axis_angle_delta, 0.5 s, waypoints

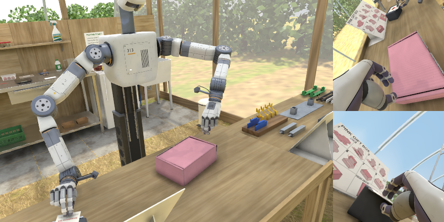R 542 -560 77, 83 -31 -47, 44 -17 88, 15, tips 15 30 124, 23 59 125, 6 60 125, -10 40 66, -21 39 60. L 538 107 162, 0 0 -100, -43 90 0, 21, tips 15 -29 124, 24 -65 125, 6 -65 125, -10 -40 66, -22 -39 60. Base. Camera 1262 -624 669, -77 53 -36, 59 81 -7

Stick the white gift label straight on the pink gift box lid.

right position: 0.0 0.0 0.0; gripper: 0.2; thumb: 0.0 0.6 0.0; index: 0.0 -0.5 -0.1; middle: 0.0 -0.9 0.0; ring: 0.1 0.0 -0.1; little: 0.0 -0.1 -0.1
left position: 0.0 0.0 0.0; rotation: -0.22 -0.76 -0.61 0.5; gripper: 2.0; thumb: 0.0 0.0 0.0; index: 0.0 0.0 0.0; middle: 0.0 0.0 0.0; ring: 0.0 -0.1 0.0; little: 0.1 0.0 0.0
base: 0.0 0.0 0.0
